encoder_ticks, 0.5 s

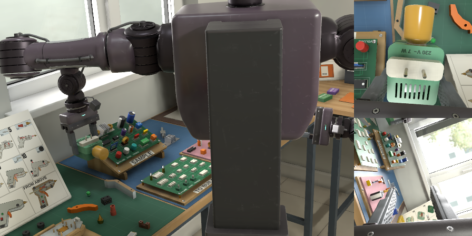R joints 6 52 -31 91 -38 51 127, 442 -127 914, 21 98 5, 23 -10 97, 52. L joints 98 97 -112 101 -78 1 148, 328 503 881, -3 -7 -100, -81 58 -2, 66. Torso joints 743. Base. Camera -980 -16 1478, 92 16 -36, 15 -99 -6
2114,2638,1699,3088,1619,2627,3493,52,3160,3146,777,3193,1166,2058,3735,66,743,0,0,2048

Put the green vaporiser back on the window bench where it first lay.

2113,2639,1700,3089,1619,2628,3493,52,3063,2981,745,2846,1272,2181,3631,56,743,0,0,2048
